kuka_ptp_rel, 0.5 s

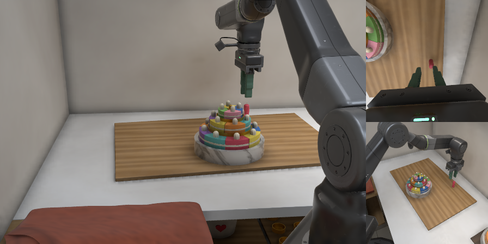R joints 42 63 41 0 77 -89, 535 -515 110, -1 1 -100, 73 -68 -1, 30. Torso joints 445. Base. Camera -46 599 462, 56 -76 -34, -80 -59 0

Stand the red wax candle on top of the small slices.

PTP_REL {A1 0.63, A2 2.75, A3 -3.36, A4 0.00, A5 0.60, A6 -0.63}
